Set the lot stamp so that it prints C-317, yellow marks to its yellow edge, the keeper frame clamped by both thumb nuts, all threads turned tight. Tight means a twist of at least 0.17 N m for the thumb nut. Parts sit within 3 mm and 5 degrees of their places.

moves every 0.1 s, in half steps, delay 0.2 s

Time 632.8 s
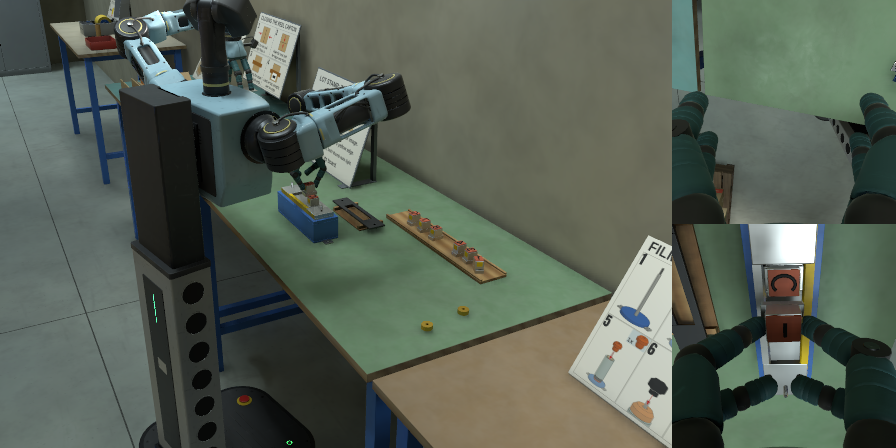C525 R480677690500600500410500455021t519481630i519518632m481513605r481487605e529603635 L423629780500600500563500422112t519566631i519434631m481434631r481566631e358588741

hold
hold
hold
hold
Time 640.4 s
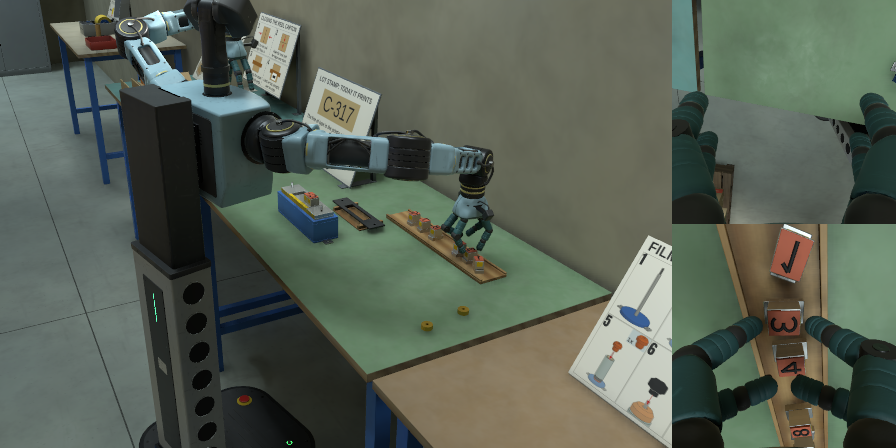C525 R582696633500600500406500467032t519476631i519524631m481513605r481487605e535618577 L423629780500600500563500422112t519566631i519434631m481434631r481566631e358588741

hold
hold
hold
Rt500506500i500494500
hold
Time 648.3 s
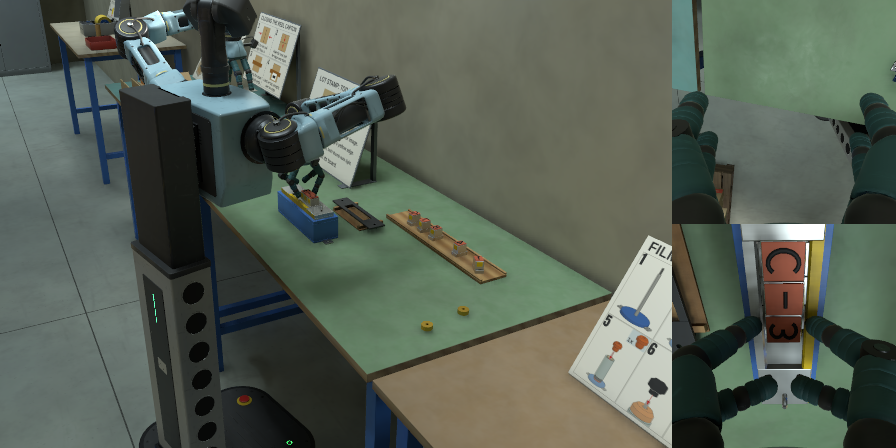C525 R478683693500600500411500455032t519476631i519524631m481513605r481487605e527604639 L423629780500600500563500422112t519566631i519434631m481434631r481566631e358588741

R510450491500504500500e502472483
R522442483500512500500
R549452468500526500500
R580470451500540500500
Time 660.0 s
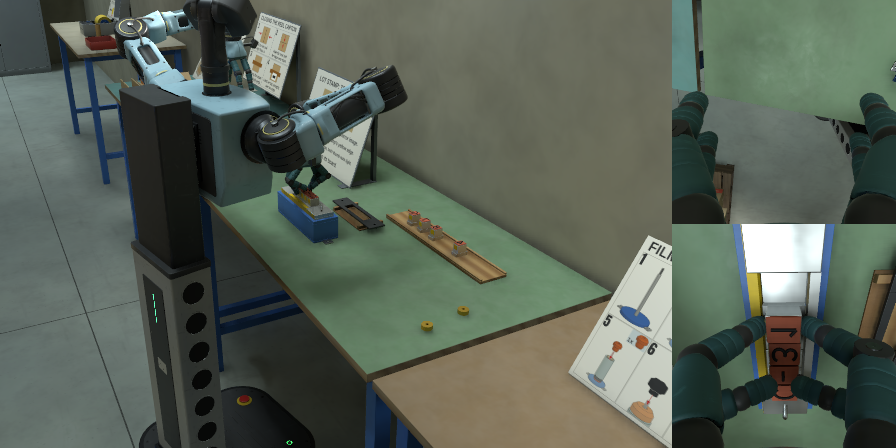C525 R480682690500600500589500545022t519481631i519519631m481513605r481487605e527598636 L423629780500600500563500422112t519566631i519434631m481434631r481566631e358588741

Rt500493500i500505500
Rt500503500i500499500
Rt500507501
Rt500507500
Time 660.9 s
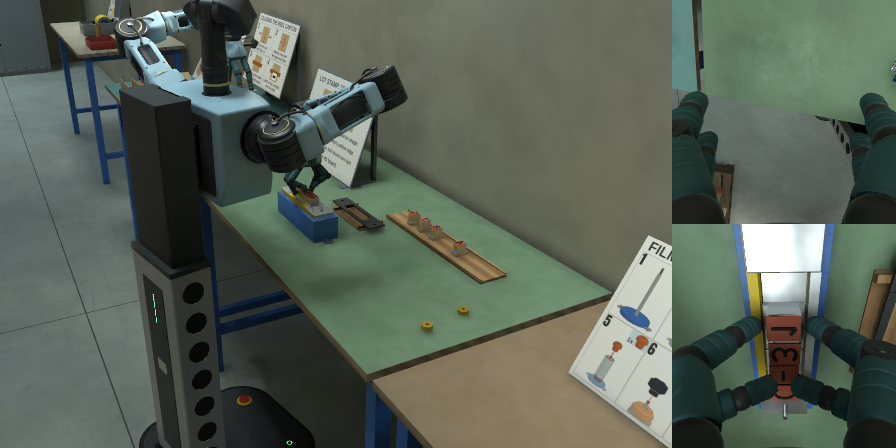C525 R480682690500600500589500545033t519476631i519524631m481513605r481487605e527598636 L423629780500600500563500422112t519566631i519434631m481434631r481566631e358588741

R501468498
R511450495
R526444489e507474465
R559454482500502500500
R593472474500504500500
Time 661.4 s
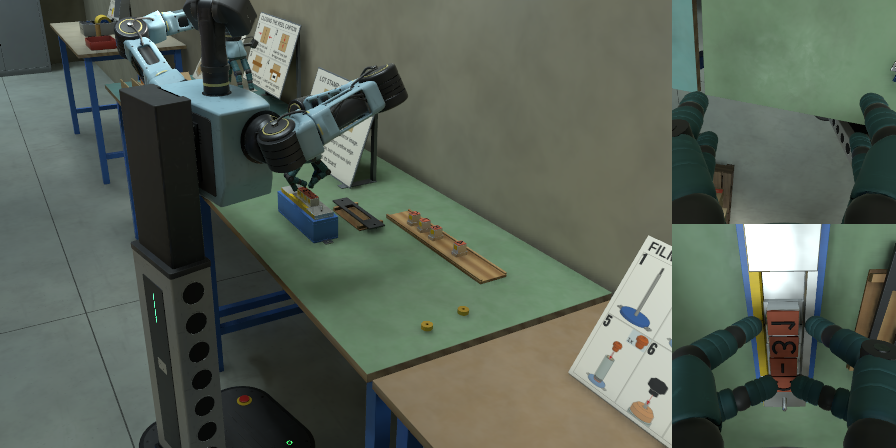C525 R480679690500600500589500545032t519476631i519524631m481513605r481487605e527597635 L423629780500600500563500422112t519566631i519434631m481434631r481566631e358588741

R629486464500506500500
R655494459499506498500
R672498453499506498500e534518391
R679500450499506498500e526520397
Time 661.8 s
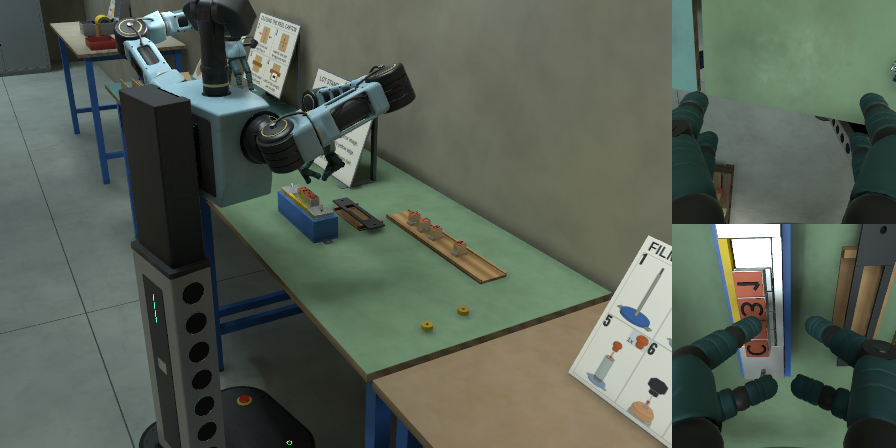C525 R492673687499600500590500544032t519476631i519524631m481513605r481487605e531595624 L423629780500600500563500422112t519566631i519434631m481434631r481566631e358588741

R681504450499508498500e518520408
R683510449499508498500
R683528449499508498500
R683550449499506498500
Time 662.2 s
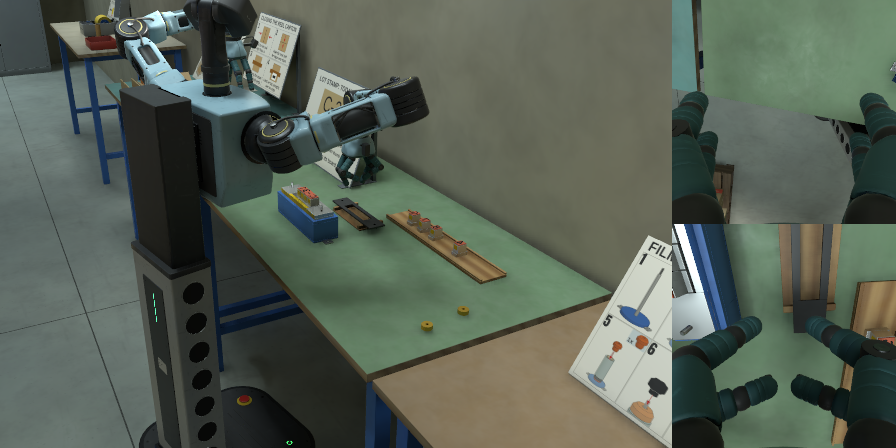C525 R518673680499600501591501541032t519476631i519524631m481513605r481487605e536599608 L423629780500600500563500422112t519566631i519434631m481434631r481566631e358588741

R671572451499506498500
R652584456499506496500
R617576464
R582560473499504496500e505526511
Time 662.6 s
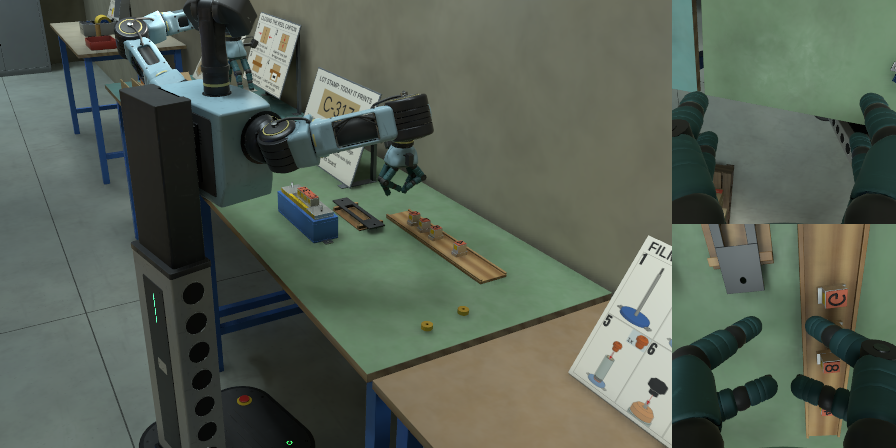C525 R546679673498600501593501538032t519476631i519524631m481513605r481487605e538605599 L423629780500600500563500422112t519566631i519434631m481434631r481566631e358588741

R547536483
R525518491
hold
hold
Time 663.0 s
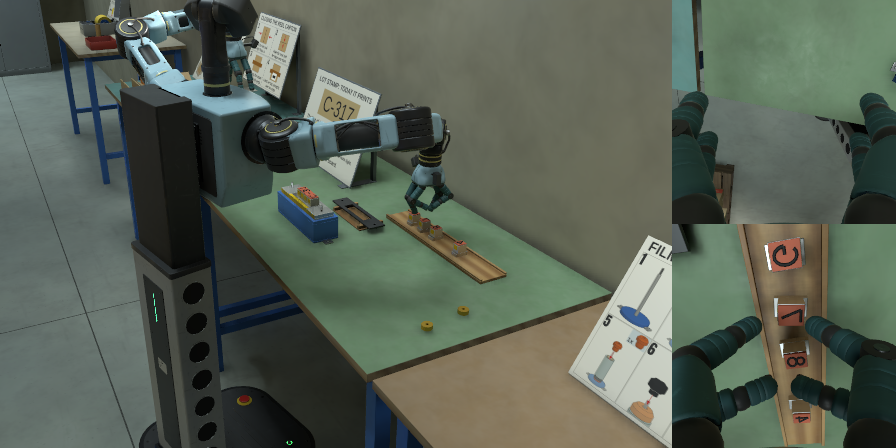C525 R561689669499600500594501535032t519476631i519524631m481513605r481487605e539610600 L423629780500600500563500422112t519566631i519434631m481434631r481566631e358588741

hold
hold
R498506501
R498516501
R498530501
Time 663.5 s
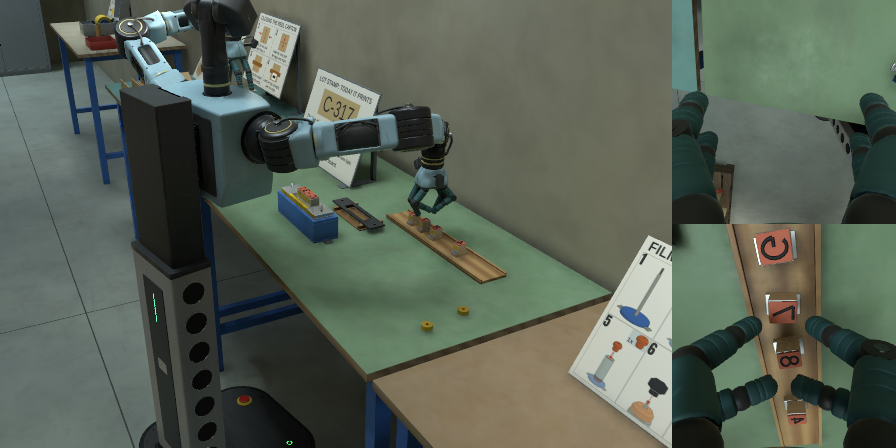C525 R563690669500600500594500535032t519476631i519524631m481513605r481487605e539610600 L423629780500600500563500422112t519566631i519434631m481434631r481566631e358588741

R500540500
R499540498
R499532498
R498520499
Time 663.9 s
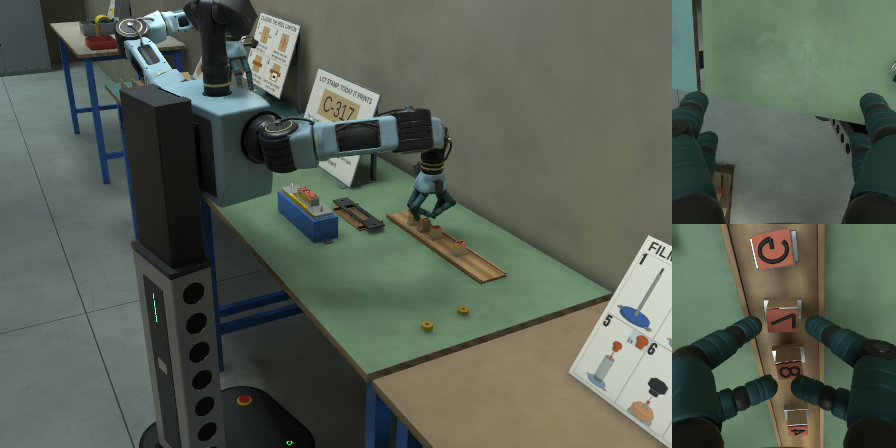C525 R563694669500600500594500535032t519476631i519524631m481513605r481487605e539612601 L423629780500600500563500422112t519566631i519434631m481434631r481566631e358588741

R499510498
hold
hold
hold
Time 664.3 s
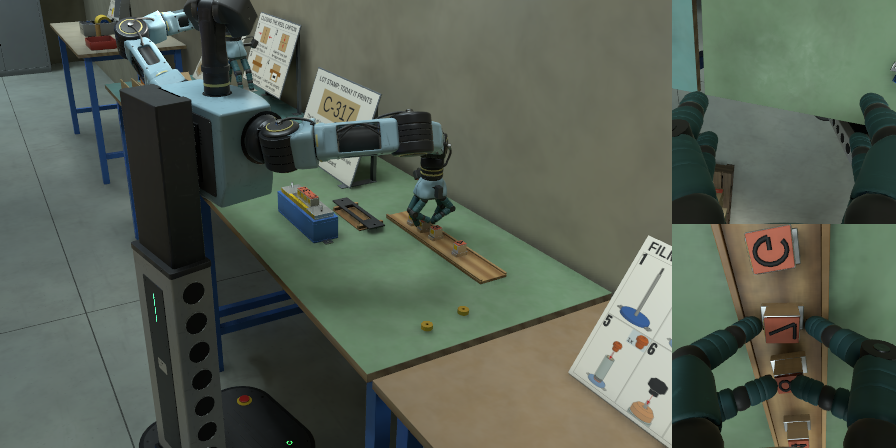C525 R563698669500600500594500535032t519476631i519524631m481513605r481487605e539614602 L423629780500600500563500422112t519566631i519434631m481434631r481566631e358588741

Rt500506500i500494500
hold
hold
hold
Rt499503500i500496500
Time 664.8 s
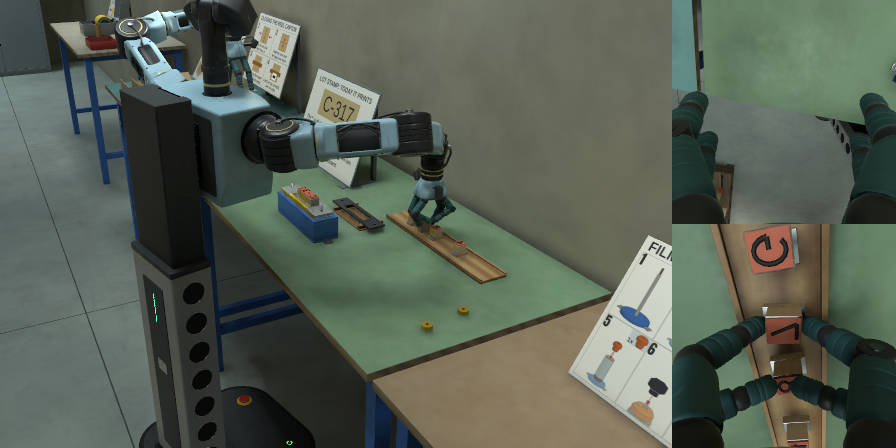C525 R563698669500600500594500535024t519480631i519520631m481513605r481487605e539614602 L423629780500600500563500422112t519566631i519434631m481434631r481566631e358588741

Rt499505500i500494499
Rt499506500i500493499
Rt500506499i500492498
Rt500506498i500490497
Rt501506497i500489496
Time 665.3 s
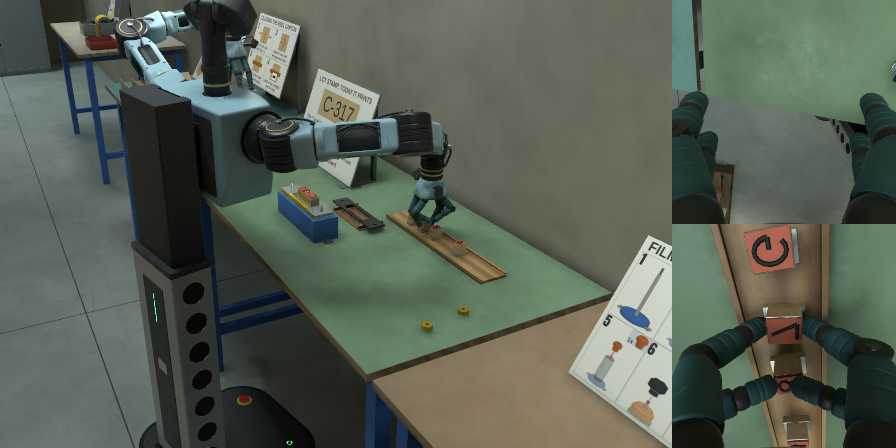C525 R563698669500600500594500535022t518482632i519520632m481513605r481487605e539614602 L423629780500600500563500422112t519566631i519434631m481434631r481566631e358588741

hold
hold
R497486497
R495468497500498500500
R490438501
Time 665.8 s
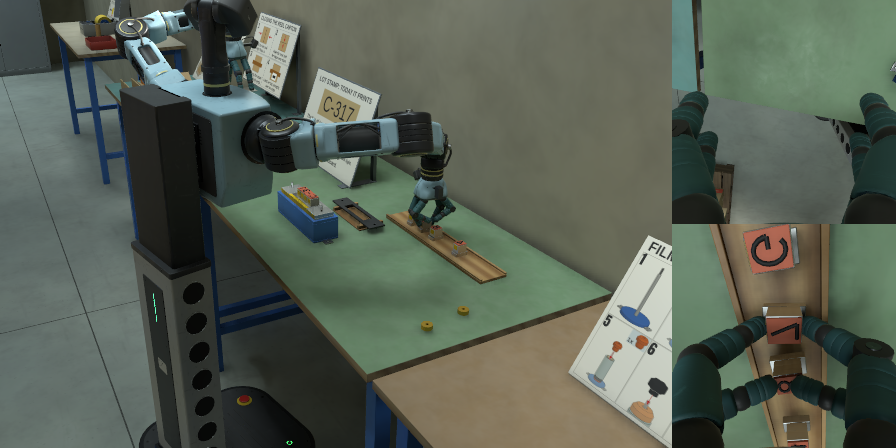C525 R563698669500600500594500535021t519482631i519519631m481513605r481487605e539614602 L423629780500600500563500422112t519566631i519434631m481434631r481566631e358588741

R476412504e494462487
R450392514500498500500e491448490
R419384522500498500500
R383390534500496500500
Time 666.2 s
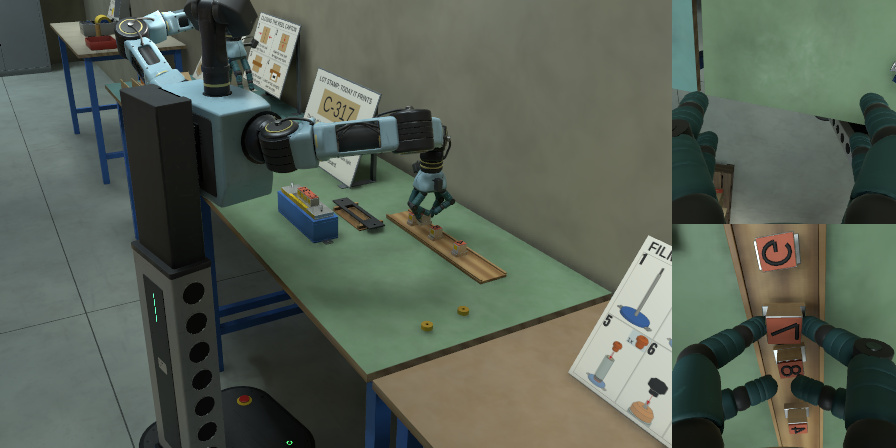C525 R562691669500600500593500536022t519482631i519519631m481513605r481487605e539611600 L423629780500600500563500422112t519566631i519434631m481434631r481566631e358588741

R356402542
R337430547498494501500
R329458549498494501500e487460558
R325480549499494502500e485464573
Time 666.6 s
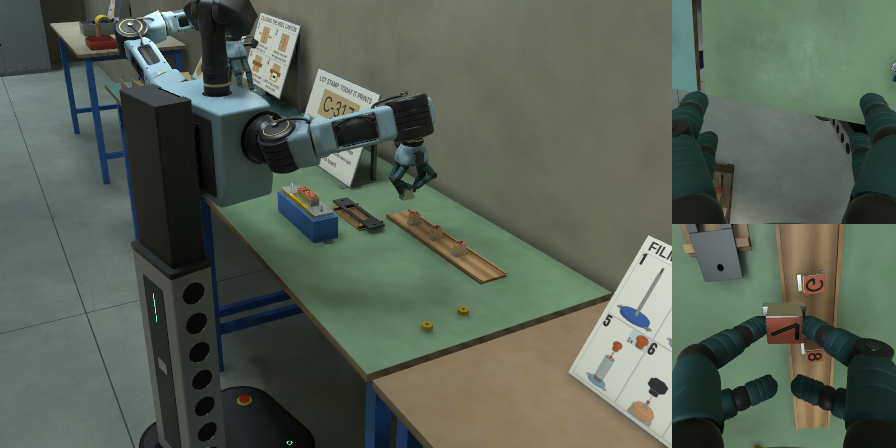C525 R547674674501600501593499537021t519482631i519519631m481513605r481487605e537603599 L423629780500600500563500422112t519566631i519434631m481434631r481566631e358588741

R323492549501494502500e480468586
R321498550501494502500e475472598
R321500550501494502500e468476609
R325500549501494502500e459480613
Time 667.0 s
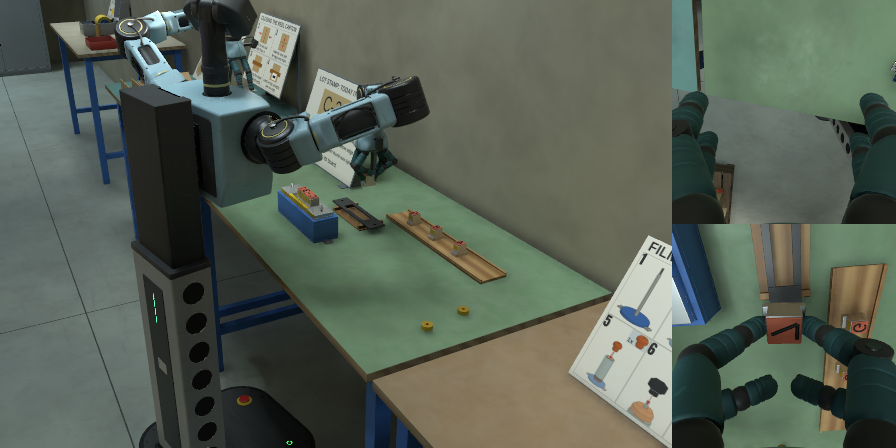C525 R521669682501600500592499540021t519482631i519519631m481513605r481487605e535597609 L423629780500600500563500422112t519566631i519434631m481434631r481566631e358588741

R330502545501494504500e450484613
R351504539501494504500
R378510532
R414518520
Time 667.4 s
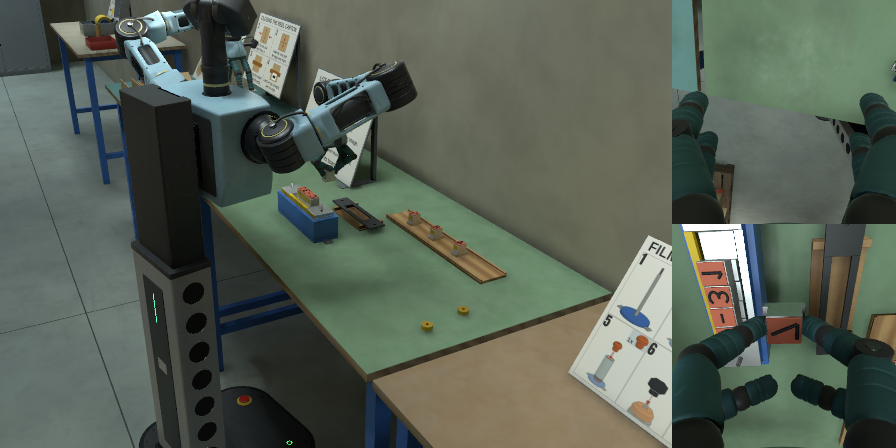C525 R494669690502600500590499543021t519482631i519519631m481513605r481487605e529593626 L423629780500600500563500422112t519566631i519434631m481434631r481566631e358588741

R447522511
R474518503
R487512499
hold
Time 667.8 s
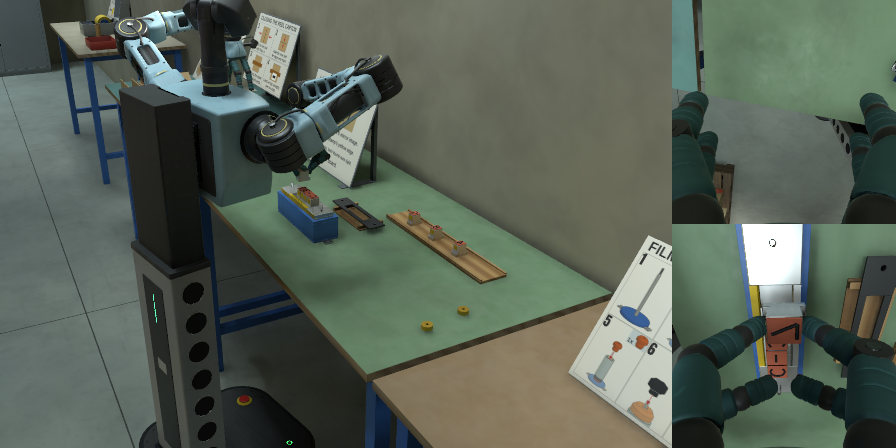C525 R479671695501600500589499545021t519482631i519519631m481513605r481487605e523593637 L423629780500600500563500422112t519566631i519434631m481434631r481566631e358588741

hold
hold
hold
R499504496500498500500
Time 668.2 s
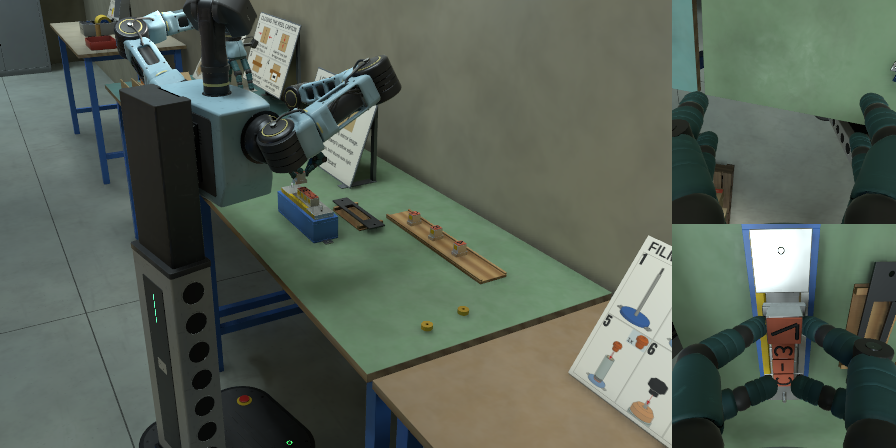C525 R477672695500600500589500545021t519482631i519519631m481513605r481487605e523594638 L423629780500600500563500422112t519566631i519434631m481434631r481566631e358588741

R498508494500496500500
R498514494
R498518494
R499522496
R499526496
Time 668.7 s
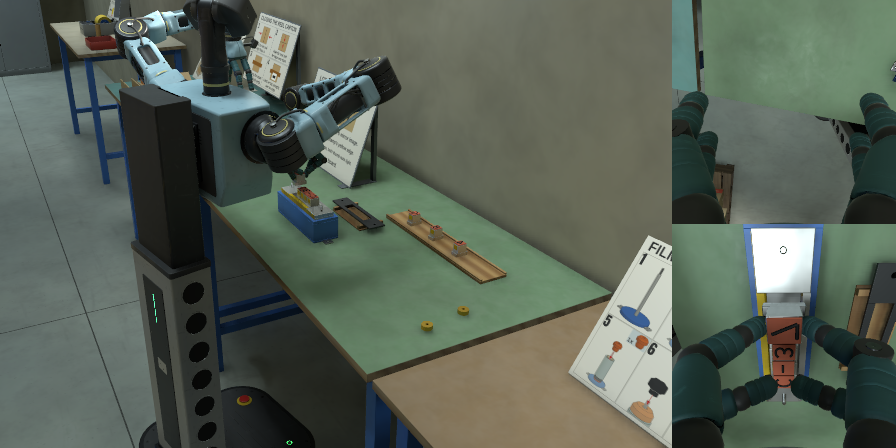C525 R477674695500600500589500546021t519482631i519519631m481513605r481487605e523594639 L423629780500600500563500422112t519566631i519434631m481434631r481566631e358588741

R499528498
R499528498
R499526498
R501522496
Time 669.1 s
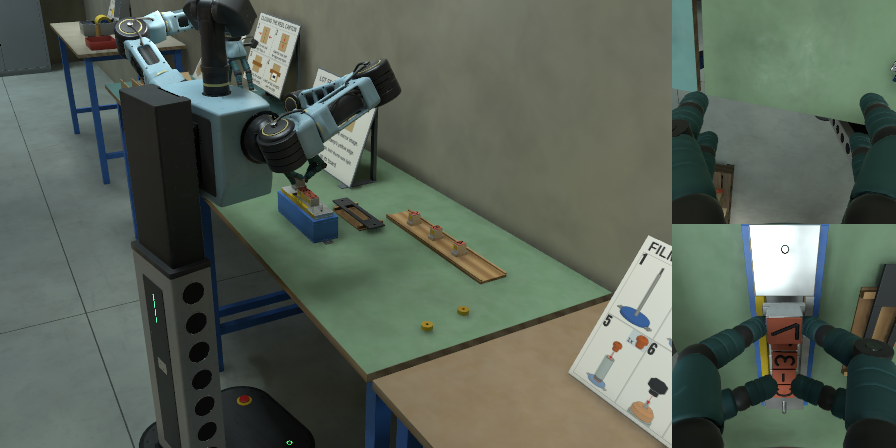C525 R477678695500600500589500546021t519482631i519519631m481513605r481487605e523596640 L423629780500600500563500422112t519566631i519434631m481434631r481566631e358588741

R501518496
R499514496
R499510498
hold
